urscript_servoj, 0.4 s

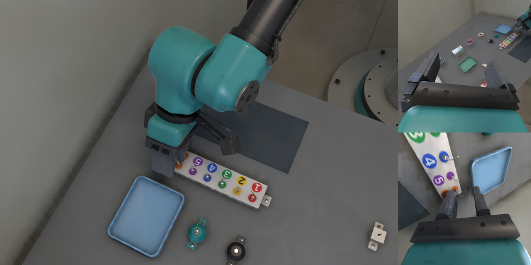R joints -12 79 36 -11 40 73, 923 -36 41, 44 28 -86, 73 45 52, 36. L joints 4 12 138 -4 -45 135, 559 337 293, 97 -7 -25, -17 -89 -42, 94. Camera 968 188 656, -17 -35 -92, -83 55 -6
servoj([-0.2114, 1.3873, 0.6343, -0.1987, 0.6912, 1.2725]) # right
rq_move(158) # right
servoj([0.0657, 0.2085, 2.4044, -0.0647, -0.7848, 2.3626]) # left
rq_move(0) # left

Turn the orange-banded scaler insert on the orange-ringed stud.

servoj([-0.2192, 1.4600, 0.4778, -0.1884, 0.7743, 1.2607]) # right
servoj([0.0671, 0.2090, 2.4039, -0.0659, -0.7846, 2.3635]) # left
